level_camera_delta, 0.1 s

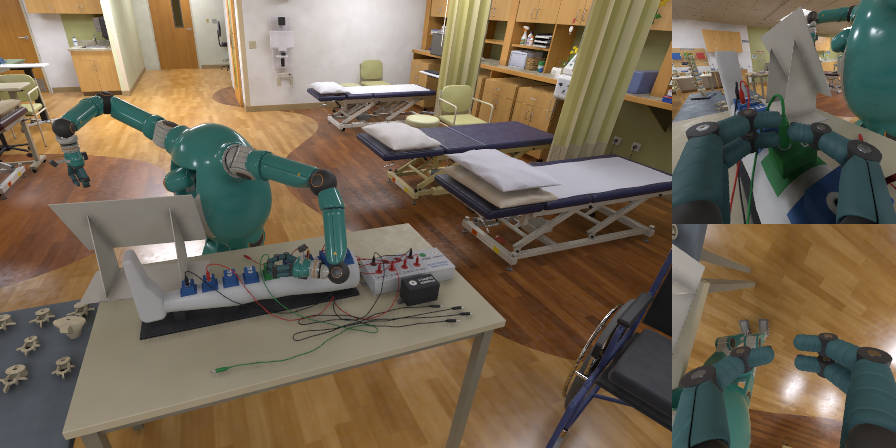R -998 653 1437, 2 100 0, -78 2 62, 19, tips 0 -18 130, 12 17 131, -12 18 130. L -207 737 1053, -98 -1 22, 22 9 97, 5, tips 0 12 128, 12 -10 129, -12 -11 130. Base. Camera 912, 1 49 87, 100 -2 0

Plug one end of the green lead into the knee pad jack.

R500500500500500500501t500499500i500500500m500500500 L517491496499500500515t500507501i500492501m500492501 B500500500
